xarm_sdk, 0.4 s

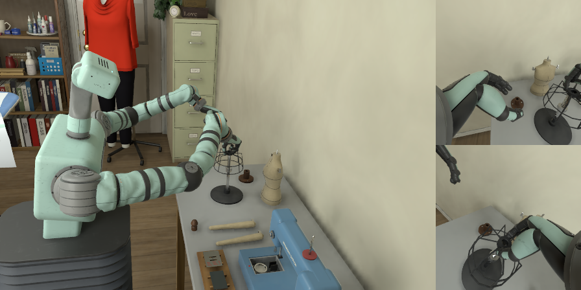R 590 199 205, -5 31 -95, 98 18 0, 12, tips 14 22 105, 14 56 106, 5 38 53. L 577 374 241, 12 -66 -74, -98 -18 0, 44, tips 13 -11 104, 18 -67 106, 3 -68 106. Base. Camera 231 -1056 860, 22 88 -43, 98 -21 6
right.set_servo_cartesian([590.0, 199.3, 204.6, 179.8, -18.2, 100.2])
right.set_gripper_position(130)
right.move_thumb(13.6, 22.2, 104.8)
right.move_index(14.0, 56.2, 105.6)
right.move_middle(5.1, 37.9, 53.0)
left.set_servo_cartesian([577.1, 373.6, 241.3, 179.9, -41.9, -79.5])
left.set_gripper_position(462)
left.move_thumb(12.6, -11.0, 104.2)
left.move_index(17.7, -67.2, 105.6)
left.move_middle(3.2, -67.6, 105.5)
base.move(0.0, 0.0, 0.0)

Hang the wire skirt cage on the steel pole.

right.set_servo_cartesian([590.2, 199.7, 194.2, 179.8, -18.2, 100.2])
right.set_gripper_position(0)
right.move_thumb(15.7, 41.2, 98.7)
right.move_index(15.8, 37.7, 99.1)
right.move_middle(5.1, 37.9, 52.9)
left.set_servo_cartesian([577.0, 373.5, 241.4, 179.9, -41.8, -79.5])
left.set_gripper_position(467)
left.move_thumb(12.9, -11.2, 105.0)
left.move_middle(3.3, -67.7, 105.6)
